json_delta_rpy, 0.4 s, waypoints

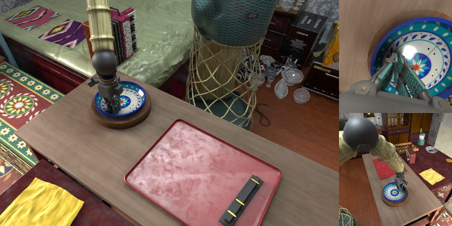R 524 -658 56, -1 -1 -100, -86 51 0, 5. Camera 1304 -523 829, -68 9 -73, 12 99 1

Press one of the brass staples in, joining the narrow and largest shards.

{"arm": {"position": {"x": 0.0, "y": 0.4, "z": -3.4}, "rotation": {"roll": -0.1, "pitch": 0.0, "yaw": 0.0}, "grip": 0.00}}
